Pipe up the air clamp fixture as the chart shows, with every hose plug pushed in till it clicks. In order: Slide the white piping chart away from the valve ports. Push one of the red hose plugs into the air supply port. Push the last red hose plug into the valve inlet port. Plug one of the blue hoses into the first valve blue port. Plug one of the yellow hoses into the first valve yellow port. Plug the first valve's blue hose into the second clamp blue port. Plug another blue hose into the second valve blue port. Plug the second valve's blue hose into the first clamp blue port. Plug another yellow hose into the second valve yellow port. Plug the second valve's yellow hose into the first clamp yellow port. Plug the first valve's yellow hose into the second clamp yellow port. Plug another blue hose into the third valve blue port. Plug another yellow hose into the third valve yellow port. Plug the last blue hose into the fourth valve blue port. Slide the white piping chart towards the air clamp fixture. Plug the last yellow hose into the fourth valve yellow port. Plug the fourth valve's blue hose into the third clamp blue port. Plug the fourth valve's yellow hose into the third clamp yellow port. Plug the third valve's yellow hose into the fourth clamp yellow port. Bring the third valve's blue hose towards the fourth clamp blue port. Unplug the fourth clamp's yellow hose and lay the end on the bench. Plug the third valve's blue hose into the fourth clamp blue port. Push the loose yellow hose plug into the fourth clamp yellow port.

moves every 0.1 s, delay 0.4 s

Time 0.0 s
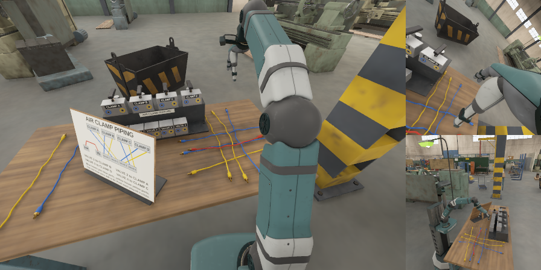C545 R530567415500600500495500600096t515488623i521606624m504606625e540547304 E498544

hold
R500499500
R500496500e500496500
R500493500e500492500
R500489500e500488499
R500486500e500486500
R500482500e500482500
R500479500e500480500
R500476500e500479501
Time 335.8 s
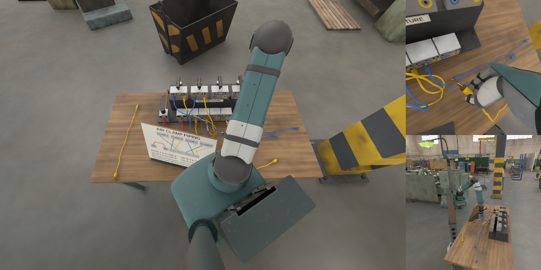C564 R539709372443579477575562525008t515535624i521560625m504556625e541568350 E470563

R489521519504502499500
R493514514504500499500
R496507508
hold
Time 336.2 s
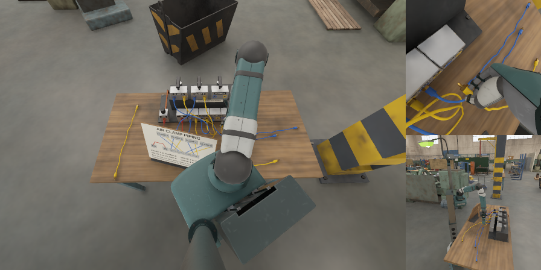C564 R531729382439579496580561500008t515535624i521560625m504556625e535585359 E470563

hold
hold
hold
hold
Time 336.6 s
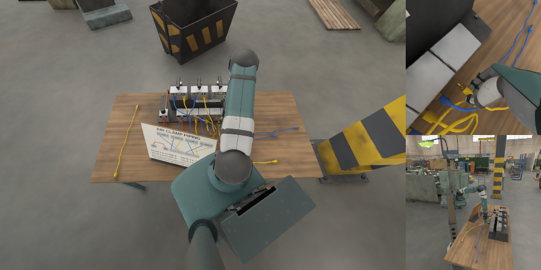C564 R528734388440580500580560501008t515535624i521560625m504556625e534589361 E470563

hold
hold
hold
R500500501501499500500
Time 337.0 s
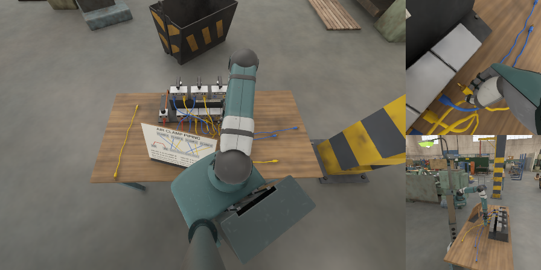C564 R528734388440580500580560501008t515535624i521560625m504556625e534589361 E470563

R499500504504498499500
R498500508506496499500
R498499509505497499500
R499499509
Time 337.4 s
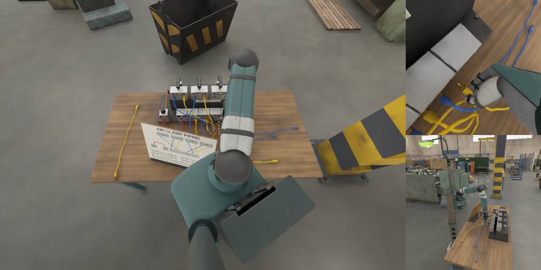C564 R528734388440580500580560502008t515535624i521560625m504556625e534589361 E470563

R499500508
R500500507
R500500505
hold
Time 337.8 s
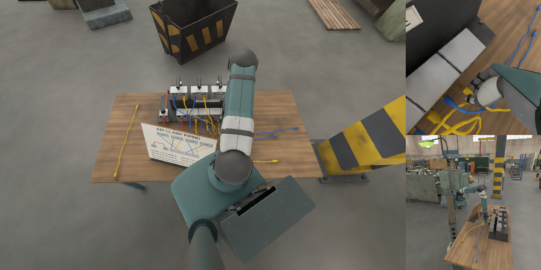C564 R528734391441580503580559509008t515535624i521560625m504556625e533589361 E470563

hold
hold
R500500504
R499500506
